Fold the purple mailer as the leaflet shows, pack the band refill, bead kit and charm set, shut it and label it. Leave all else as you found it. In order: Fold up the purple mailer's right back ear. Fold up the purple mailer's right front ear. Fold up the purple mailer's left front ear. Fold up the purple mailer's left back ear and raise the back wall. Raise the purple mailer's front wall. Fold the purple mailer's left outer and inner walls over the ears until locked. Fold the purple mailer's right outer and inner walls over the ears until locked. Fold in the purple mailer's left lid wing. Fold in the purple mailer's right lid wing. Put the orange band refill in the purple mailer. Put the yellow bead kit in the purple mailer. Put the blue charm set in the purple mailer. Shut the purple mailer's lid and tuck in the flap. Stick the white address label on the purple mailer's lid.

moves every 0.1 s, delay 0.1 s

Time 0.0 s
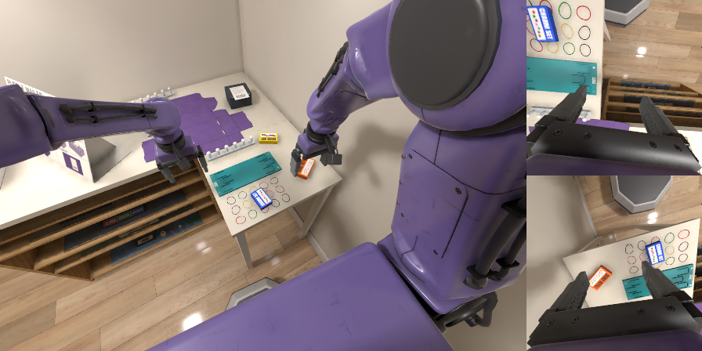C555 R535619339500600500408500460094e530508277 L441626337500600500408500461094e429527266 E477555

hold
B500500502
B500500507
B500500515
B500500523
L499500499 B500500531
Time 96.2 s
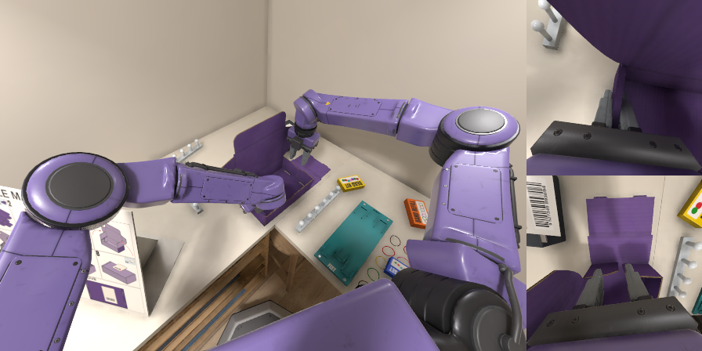C550 R534629379500600505584503446039e591556317 L483645340463584539575501567013e441554286 E482550

R531501535506461499500
R530501534507461499500
R530501534507461500500
R530500534507461500500
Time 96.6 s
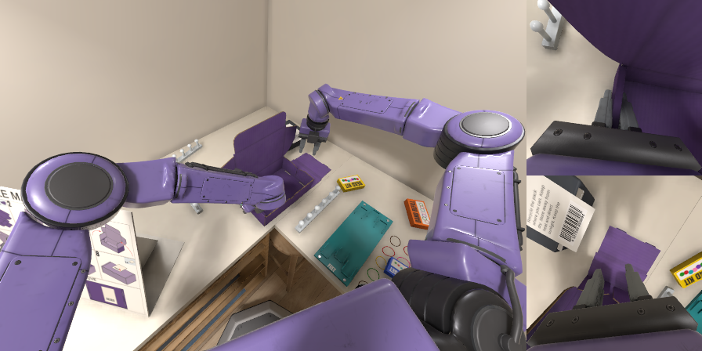C550 R543629388497599511598505483039e592558316 L483645340464584540575501566013e440554286 E482550

R530501534507461499500
R528503533507461499500
R526510532507462499500
R523519531506464500500
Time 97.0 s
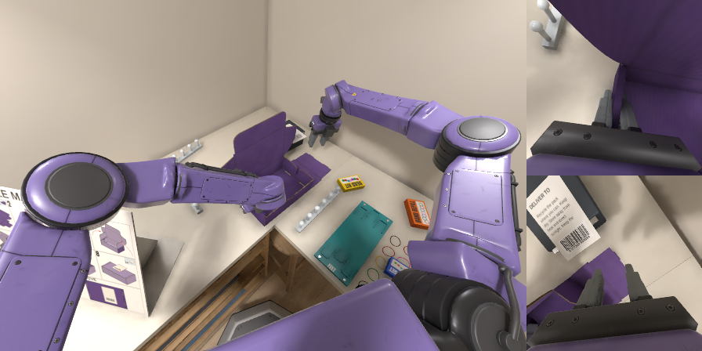C550 R553629399491598516596504527039e594560316 L483645340464584540575501566013e440554286 E482550

R518531527506469500500
R512539522505474500500
R507540516504481499500
R503534511503486499500
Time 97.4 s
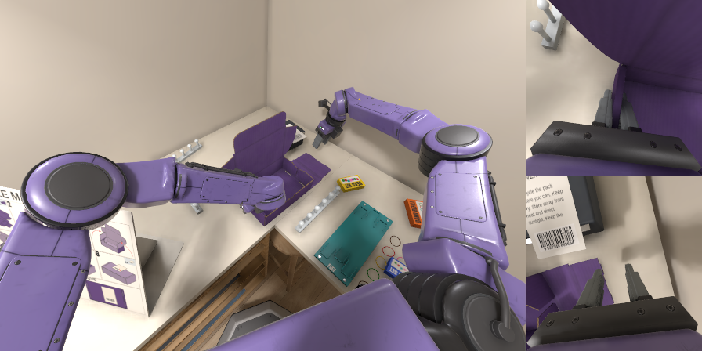C550 R559638407485597518581501559039e591566319 L483645340464584540575501566013e440554286 E482550

R501522507
R500511504501496500500
hold
hold
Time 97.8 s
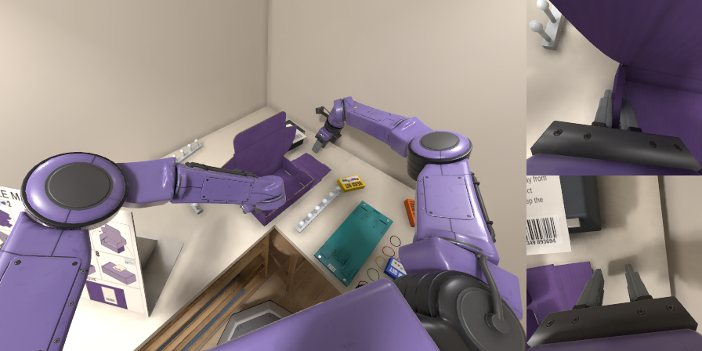C550 R560645409484597518575500566039e588571321 L483645340464584540575501566013e440554286 E482550

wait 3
R500502502
hold
R499503502
R499502502
hold
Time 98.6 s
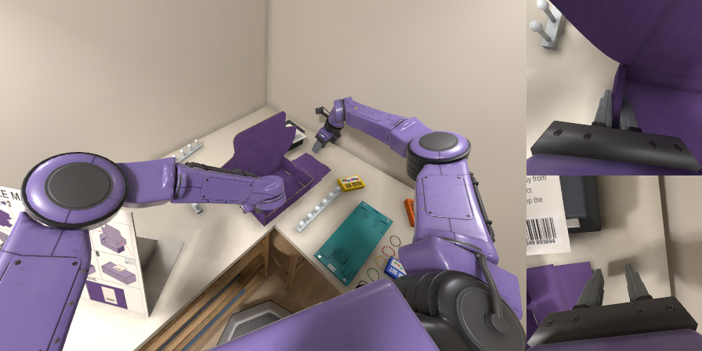C550 R560645410484597518575500567039e588572321 L483645340464584540575501566013e440554286 E482550

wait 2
R499504501
R499508500
R498512500
R498514500
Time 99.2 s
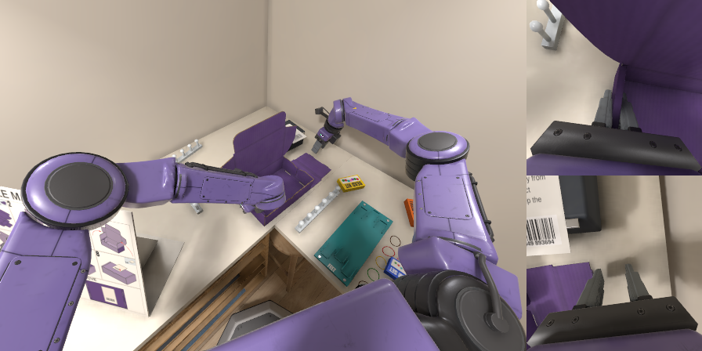C550 R559647410484597518575500567039e588572321 L483645340464584540575501566013e440554286 E482550

R496511498
R493507495
R492504494
R491503494
